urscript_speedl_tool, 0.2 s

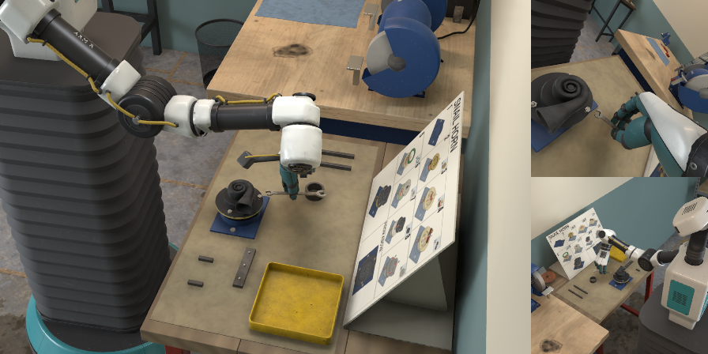R 54 953 1067, 9 100 2, -9 -1 100, 3, tips 15 36 124, 25 54 126, 7 54 125, -10 43 56, -22 42 51. Base. Camera 1010, 0 65 76, 100 0 0

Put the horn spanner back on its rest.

speedl(in_tool([-0.005, 0.001, -0.093, 0.00, 0.00, 0.00]), a=5)
rq_move(255)
set_thumb([0.000, 0.000, 0.000])
set_index([0.000, 0.000, 0.000])
set_middle([0.000, 0.000, 0.000])
set_ring([0.000, 0.000, 0.000])
set_little([0.000, 0.000, 0.000])
set_base([0.000, 0.000, 0.00])
